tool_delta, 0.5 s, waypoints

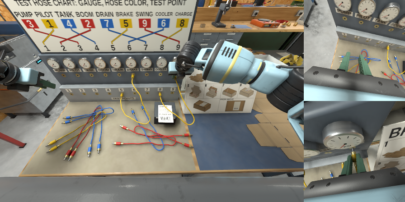R 132 349 513, -2 83 56, 100 1 3, 13. L -437 289 358, 0 82 57, 100 1 0, 27. Base. Head 0 47. Camera 548, 0 73 68, 100 0 0

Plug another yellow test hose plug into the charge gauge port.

R524501513500500500487 L500500500 B500500500 E500500
